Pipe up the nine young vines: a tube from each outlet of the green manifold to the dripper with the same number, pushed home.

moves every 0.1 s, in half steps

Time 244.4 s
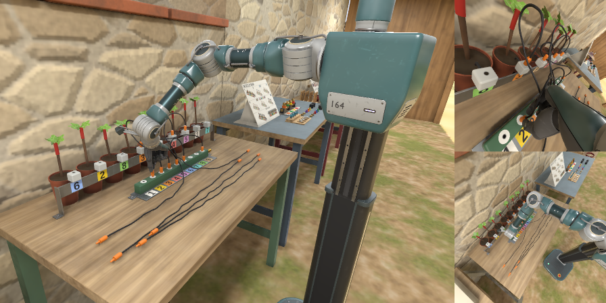C522 R431618499494600500507500600002t515534624i516558626m507544574r490540566l478539559e484515507

R502498500i501495500
Rt500504500i501494500
R502500500t500504500i501495499
R504504499t500504500i501494499
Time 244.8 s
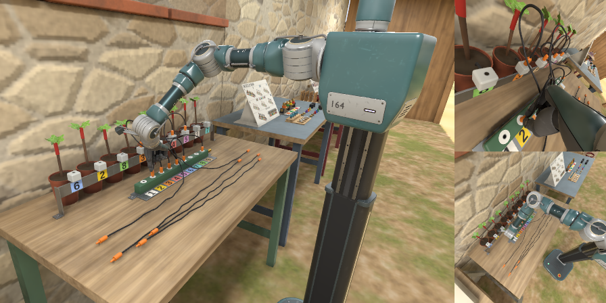C522 R431618499494600500507500600000t515537625i516554626m507544574r490540566l478539559e484515507

R504512499t500505500i501494498
R504512499t500502499i500497499
Rt501507498i501492498m500500499r500500499l500500499
R502510500t501510497i502490497m500500497r500500497l501500498
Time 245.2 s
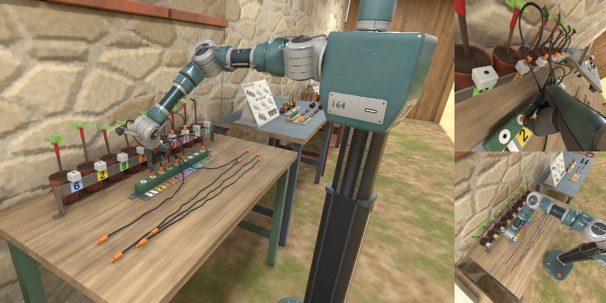C522 R431619499494600500508500600000t515537625i516553626m507544574r490540565l478539559e484515506

Ri502490497
Rm500500497r500500497l501500497
Rm500500497r500500497
Rm500500497l500500498
R504510499m500500497r500501498l500501498
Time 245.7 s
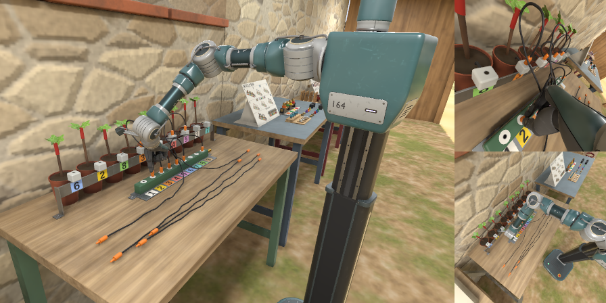C522 R431619499494600500508500600000t515537625i517552626m507544569r490540561l479540556e484515506

R504514501
R504518501
R504520501r500501499
R504524499
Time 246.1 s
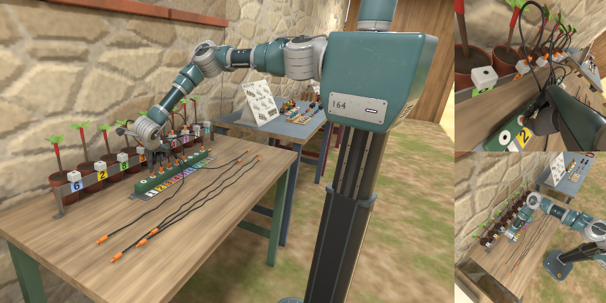C522 R431620499494600500508500600000t515537625i517552626m507544567r490541560l479541554e484516506

R504522499
R504520497
R504520497
R504510497
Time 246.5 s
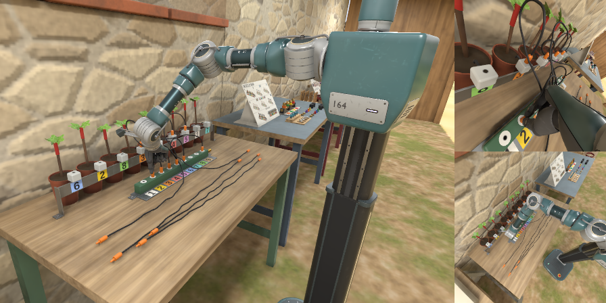C522 R431621499493600500508500600000t515537625i517552626m507544567r490541560l479541554e483516505

R504496499
R502490500
R504490499
R504492499t501511496i501490496m500500499
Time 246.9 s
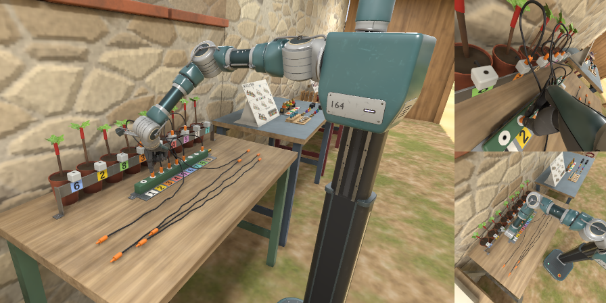C522 R431620499495600500507500600000t515537625i517552626m507544567r490541560l479541554e484515506

Rt500513496i501489496m500501498r500501499l500500499
Rt501509497i501492497r500501498l500501498
Rt500508498i501493498r500500499l500500499
hold
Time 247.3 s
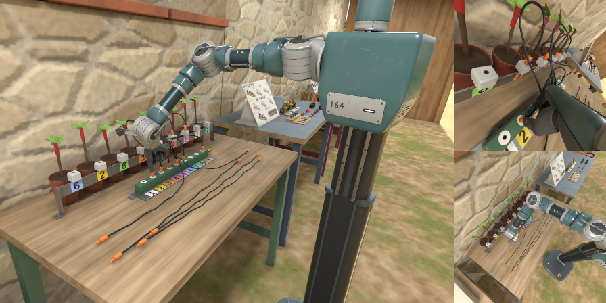C522 R431620499494600500507500600000t515537625i517553626m507545566r490542558l478541553e484515506

R504492501t501508498m500500501
R504490501i501492498r500500501l501500501
hold
Rt501510497i502491497
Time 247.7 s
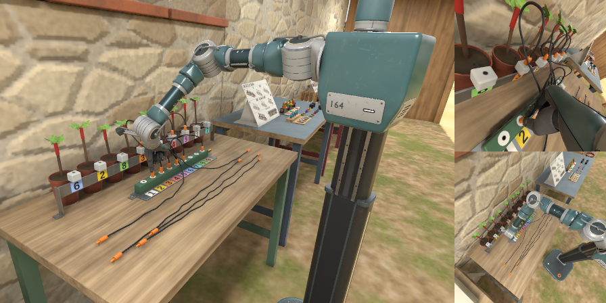C522 R431619500494600500507500600000t515537625i517553626m507545566r490542559l479541554e484515507

Rt501511497i502490497m500500499r499500499
Rt501512496i502489496l500500499
Rt501509497i501492497m500499500r499500500l501500500
R502494502t500501498i499501499m500499504r500499503l501499502
Rt500494499i498510499m499499507r500499504l501498503
R504494499t500493499i498512499m499500507l500499505
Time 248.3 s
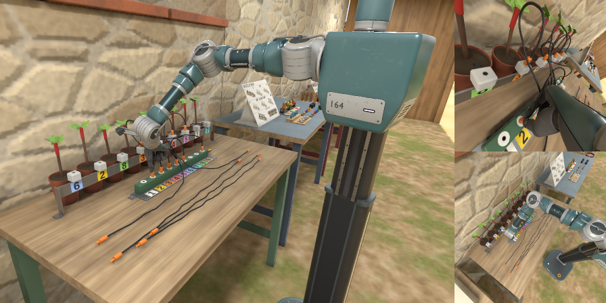C522 R431619500494600500508500600000t515535624i516554625m507543569r490541561l479540555e485515507

Rt500492500i498512500m500500502r500500502
Rt500496500i499506500m500500502r500500502
Rr500500502l500500502
Rr500500502
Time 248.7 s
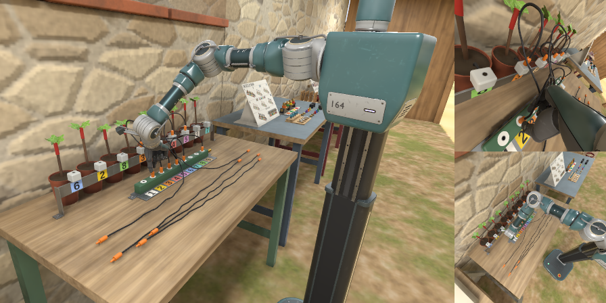C522 R431619500494600500508500600010t515529624i515565625m506544573r490541564l479539559e485515507

R504494501r500500502
R504484501
R508470500500496498500
R516460501498490492500
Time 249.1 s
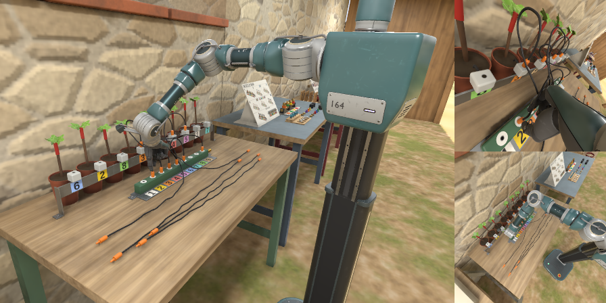C522 R431616500495600500506500600010t515529624i515565625m506543574r490541566l478539560e486514509

R535456503501482484500
R555456507503472475500
R573462507505462466500
R588470508508454460500
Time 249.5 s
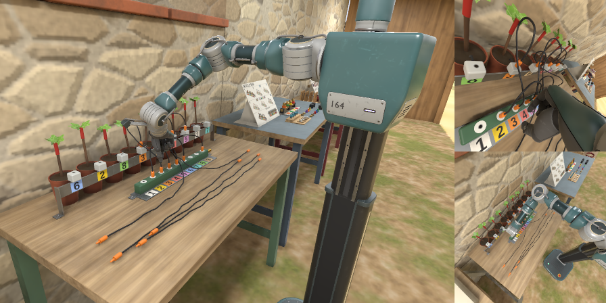C522 R442607501511599502487499599010t515529624i515565625m506543574r490541566l478539560e493510516

R595476507512450459500e531490532
R597480504516448458500e526492525
R597488504522448459500e515496515
R599496504526448460500
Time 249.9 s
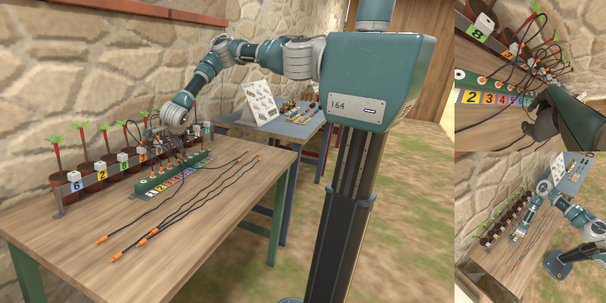C522 R462603503536591523452497587010t515529624i515565625m506543574r490541566l478539560e498508522

R601504503529450463500
R600510502530450465500
R595512503530454469500
R584510503528458476500
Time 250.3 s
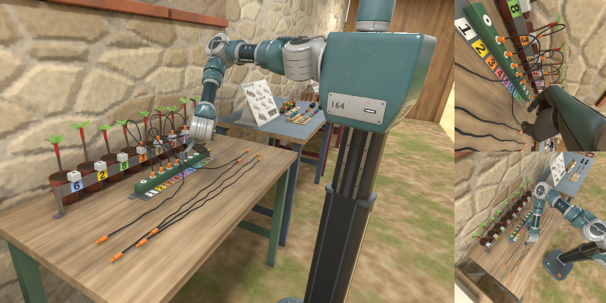C522 R480604505542575551426496567010t515529624i515565625m506543574r490541566l478539560e495509519

R566508501523468483500
R547506500516480488500
R527502501509490494500
hold
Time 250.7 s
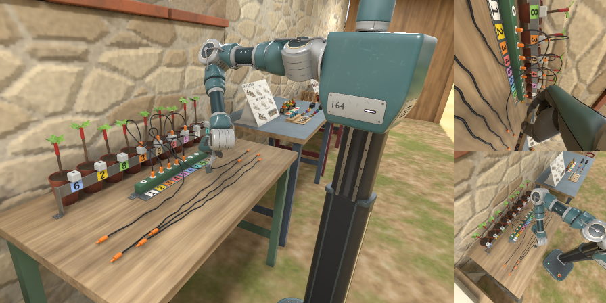C522 R493605506537561570413497549010t515529624i515565625m506543574r490541566l478539560e490513514

hold
R502500498500500500500
hold
B496499500
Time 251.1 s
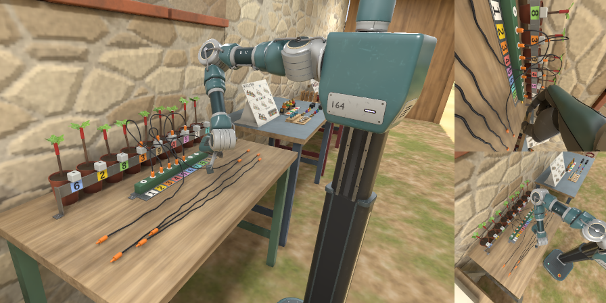C522 R493605506537561571413497548010t515529624i515565625m506543574r490541566l478539560e490513514

B488497500
B476493500
B465490500
R506500507 B456487501
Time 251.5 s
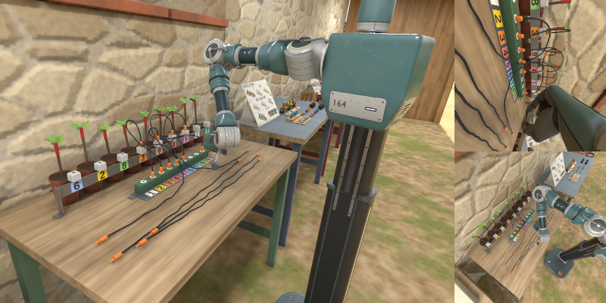C522 R498605516537560571413497548010t515529624i515565625m506543574r490541566l478539560e494513521

B448485501
B443484501
B440483500
B440483500
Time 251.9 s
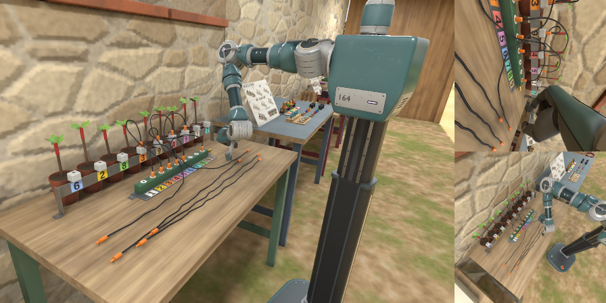C522 R510605538537561571413497548010t515529624i515565625m506543574r490541566l478539560e506513542

B441483501
B444485501
B450486501
B458488500
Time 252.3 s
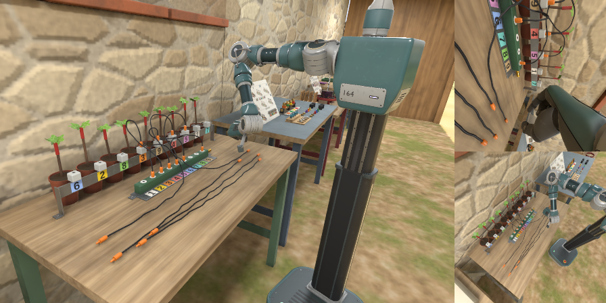C522 R521605559537561570412497548010t515529624i515565625m506543574r490541566l478539560e517513563

B467490500
B477494500
B488497501
hold
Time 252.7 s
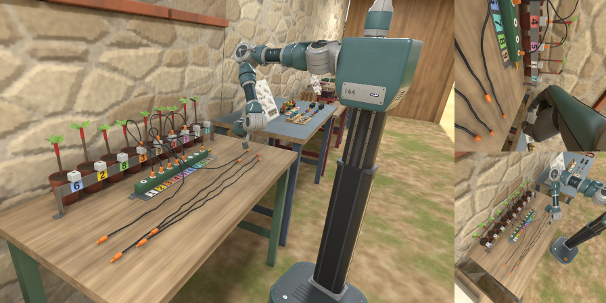C522 R525605566537561570412497548010t515529624i515565625m506543574r490541566l478539560e522513573

hold
hold
hold
hold
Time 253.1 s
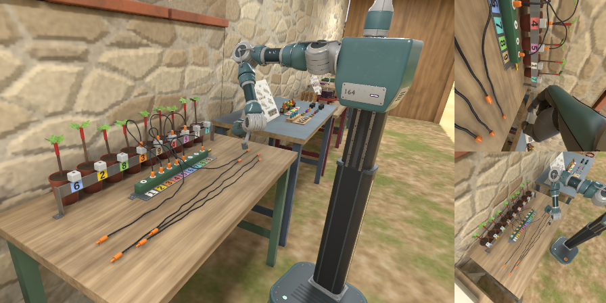C522 R525605565537561571412497548010t515529624i515565625m506543574r490541566l478539560e522513573

hold
hold
hold
hold
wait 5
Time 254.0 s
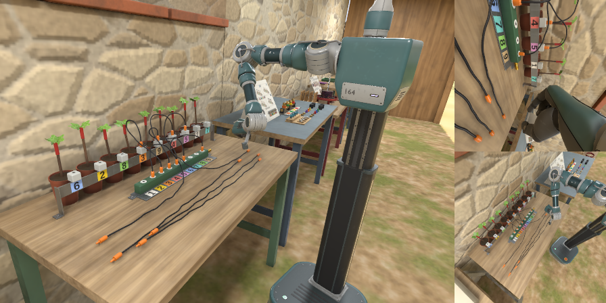C522 R525605566537561571412497548010t515529624i515565625m506543574r490541566l478539560e522513573

R500512500
R496528503500502500500
R491550508500504500500
R488568509500506500500
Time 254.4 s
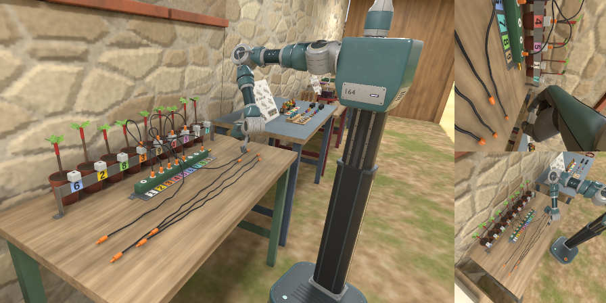C522 R524611566538560570413497549010t515529624i515565625m506543574r490541566l478539560e520516570

R486582509500508500500
R486586509500508502500
R489578508500506502500
R493564506
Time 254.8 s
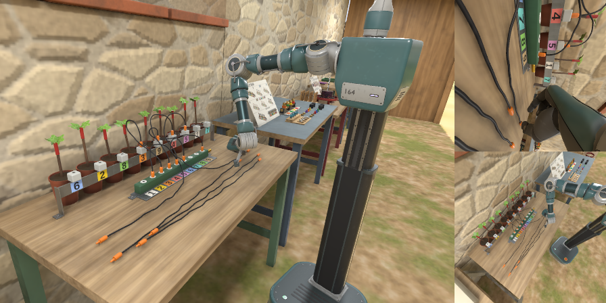C522 R521628568541560569416496554010t515529624i515565625m506543574r490541566l478539560e514526560

R499550504498502500500
R500538502
R502526500
R502516498
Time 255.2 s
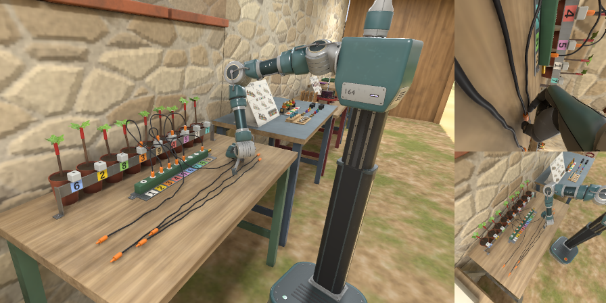C522 R520636569542561568416497554010t515529624i515565625m506543574r490541566l478539560e513532555

hold
hold
Rt502503500i500498500
Rt503507499i501494499m500500498r500500498l501500498
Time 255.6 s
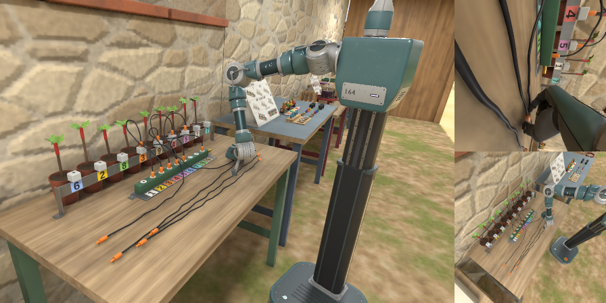C522 R520638568542561568416497555010t513529624i515565625m506543574r490541566l478539560e513533555

Rt503511497i502490497m500500497r500500497
Rt503511497i502489497m500500497l501500497
Rt502506499i501493499m500500497r500500497l501500497
Rt501502500i500496499m500500497r500500497
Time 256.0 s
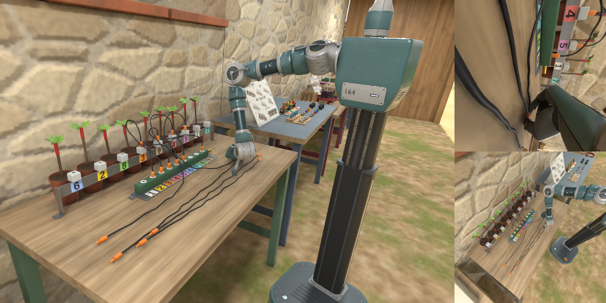C522 R520637569542561568416496554001t514536622i516561624m506544571r490540563l479539557e513533555

Rm500500497l501500498
Rt501501500i500497499m500500497r500500497l500500498
Rt501500500i500498500m500500497r500501498
Rt502503499i501495499m500500499l500501499
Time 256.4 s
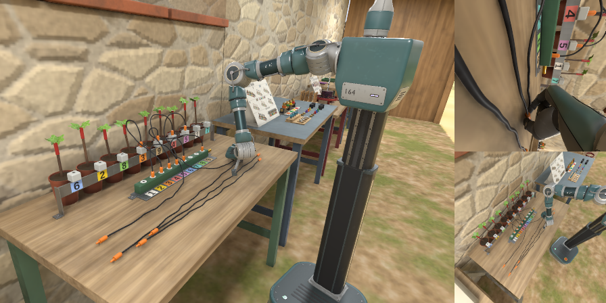C522 R520637568542561568416496554001t514536623i516561624m506544567r490540559l479539554e513533555

Rt502509497i502489497m500500499l500501499
Rt503513496i503485495m500501498r500501499l500501499
Rr500501498l500501498
Rt502512496m500501498
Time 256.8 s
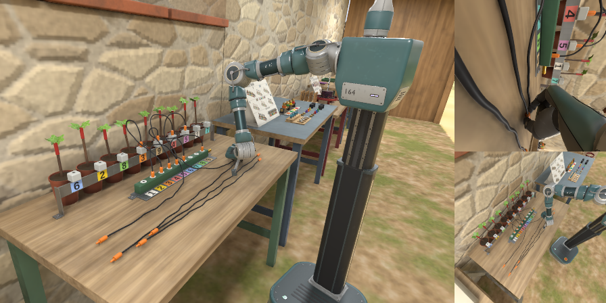C522 R520637569541561568416496554000t515538623i516560625m506545565r490542558l478541553e513533555

Rt502512496i502485495m500500498r500501498l500501498
R504498499m500500498
R504490499t502513496
R502474500498500500500
R498456500496502503500t502509498i502490497r499501499
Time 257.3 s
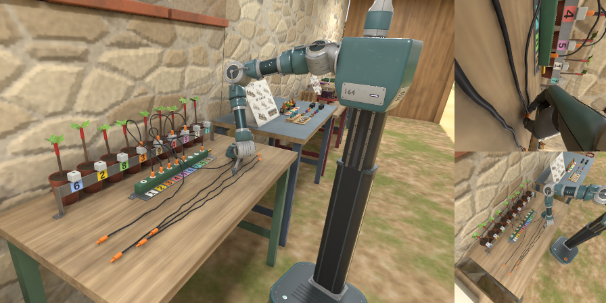C522 R520635569541561568416497554000t515537623i516559625m507545563r490543556l478542551e514531557

R489442498489508508500t501504499i501495499
R476434495479514515500
R462430494468520525500
R451430492462526532500t501506498i501493498
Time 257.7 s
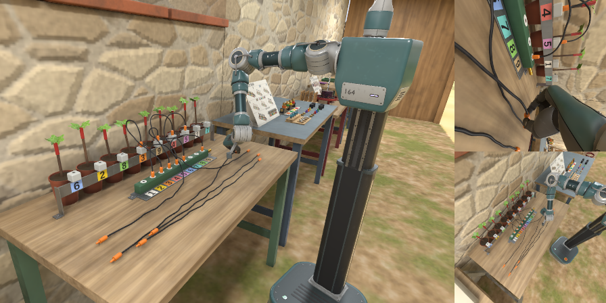C522 R515623567540574554422497562001t515536624i516560625m507545563r490543556l478542551e519517569

R445432491457530538500
R445432489456532542500e581440573
R445434489458532545500t501507498i501492498
R445438489461532547500t501506498i501493498
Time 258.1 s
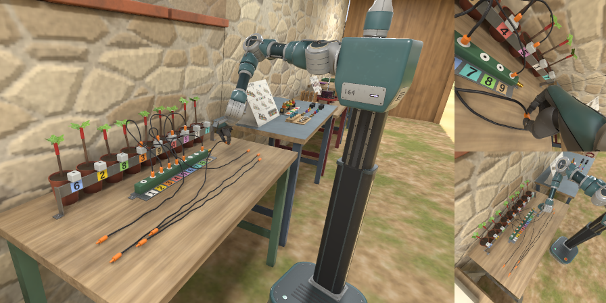C522 R502610564523595520439498579001t515536624i516559625m507545563r490543556l478542551e535504584

R443442489465534548500
R439452484469536549500
R437464481474538552500m500500501e519510510
R432478479480540553500e496520501
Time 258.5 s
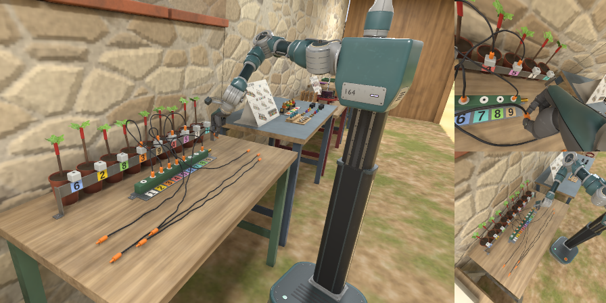C522 R488600560490599496461500592001t515536624i516559625m507545563r490543556l478542551e544501590

R428488478484542552500e470528486
R425492475488544551500e452532473
R431500474492542551500
R440514476495536546500
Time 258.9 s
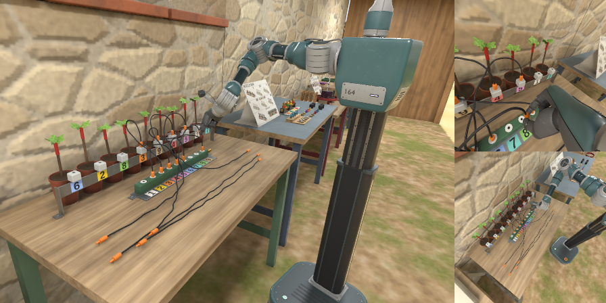C522 R472598556453588496491500600001t515536624i516559625m507545563r490543556l478542551e536507585

R453532481500528537500
R469552486501520524500
R484566493501512514500
R495572497t501509498i501492497
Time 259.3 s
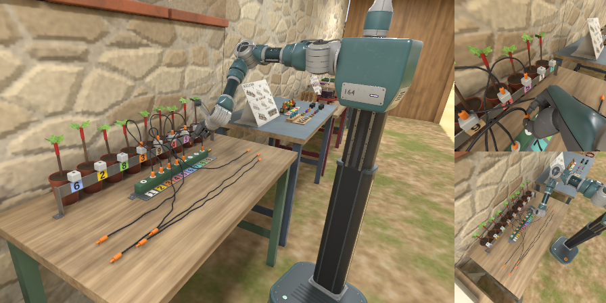C522 R463607553437577504506500600001t515536624i516559625m507545563r490543556l478542551e522513573

R502562500t501510497i501490497
R504544501t502512496i502488496m500500499
R504524501t502514495i502487495
Rt501508497i501492497
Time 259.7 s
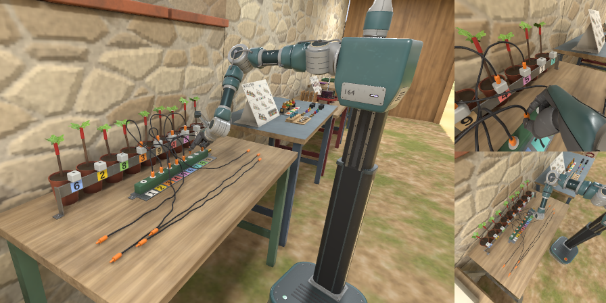C522 R463617553436577504507500600000t515537624i516559625m507545563r490543556l478542551e517516566

Rt501506499i500494498
hold
Rm500500501
Rt501507498
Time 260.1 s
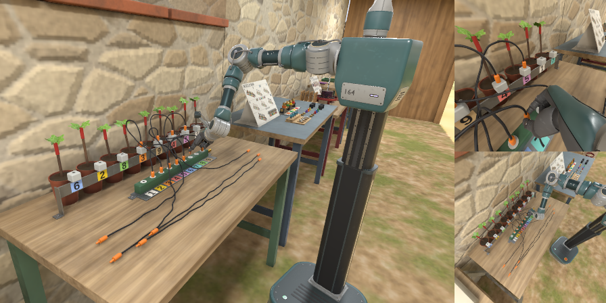C522 R463618553436577504507500600001t515536624i516559625m507545563r490543556l478542551e517517566

hold
R502502498
hold
hold
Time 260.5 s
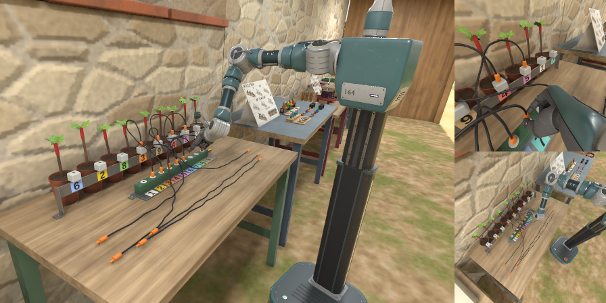C522 R462618553436577504507500600001t515536624i516559625m507545563r490543556l478542551e516517565

hold
R504504499499500506500e491498486
R504510499500500510500
R504512499500500510500
